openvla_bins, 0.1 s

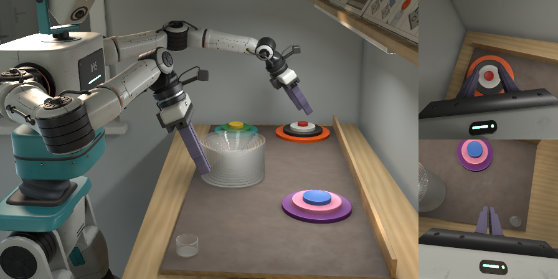R -12 63 1229, 40 88 25, -9 31 -95, 7. L 328 -108 1860, 56 73 40, 28 29 -91, 56. Base. Camera 603, -2 -95 -32

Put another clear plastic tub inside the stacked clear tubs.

123 138 114 128 135 127 16 128 128 128 128 128 128 111 128 128 128
